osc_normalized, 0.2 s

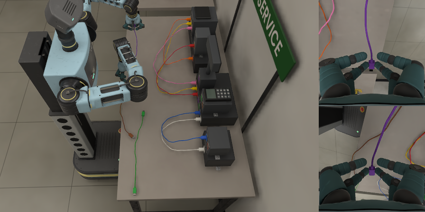R 270 75 122, 10 -25 -96, 92 38 0, 17, tips 19 -17 109, 19 17 109, -19 14 130, -19 -13 130. L 292 439 170, -1 26 -97, -100 -4 0, 17, tips 19 17 109, 19 -16 109, -19 -14 129, -19 13 130. Base. Camera 407 -817 1270, 2 53 -85, 100 -3 1

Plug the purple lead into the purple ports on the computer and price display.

[0.003, -0.008, 0.000, -0.003, -0.003, 0.000, 0.68, 0.000, 0.000, 0.000, 0.000, 0.000, 0.000, 0.000, 0.000, 0.000, 0.000, 0.000, 0.000, 0.002, -0.008, 0.003, 0.000, -0.001, 0.000, 0.70, 0.000, 0.000, 0.000, 0.000, 0.000, 0.000, 0.000, 0.000, 0.000, 0.000, 0.000, 0.000, 0.107, -0.146, 0.000]
